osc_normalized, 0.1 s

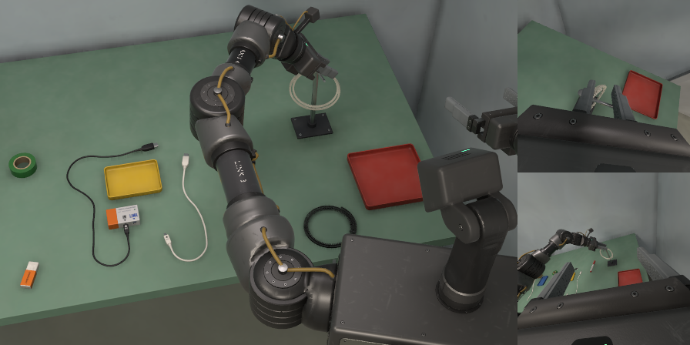R 432 -27 1300, 81 52 -26, 50 -85 -15, 110. L 774 254 1021, 41 -60 -69, -83 -56 0, 30. Camera -670 191 2336, 64 10 -76, 16 -99 1

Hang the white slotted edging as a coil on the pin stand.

[0.000, 0.000, 0.000, 0.000, 0.000, 0.000, -1.00, 0.000, 0.000, 0.000, 0.000, 0.000, 0.000, 0.46]
